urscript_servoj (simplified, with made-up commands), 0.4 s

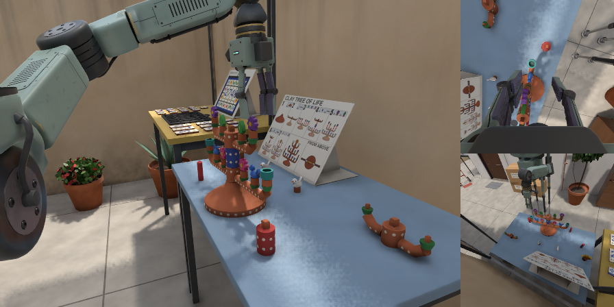R joints -81 114 75 85 63 104 -116, 658 272 311, 2 -8 -100, -96 -27 0, 55. Torso joints 616. Base. Camera 386 -325 408, 31 91 -29, 94 -34 -5
servoj([-1.4164, 1.9810, 1.3109, 1.4761, 1.0944, 1.8114, -2.0328])
rq_move(137)
set_torso([0.616])
set_base([0.000, 0.000, 0.0000])

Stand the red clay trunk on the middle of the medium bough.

servoj([-1.5458, 1.8902, 1.3048, 1.7582, 1.0332, 1.5842, -2.4066])
rq_move(133)
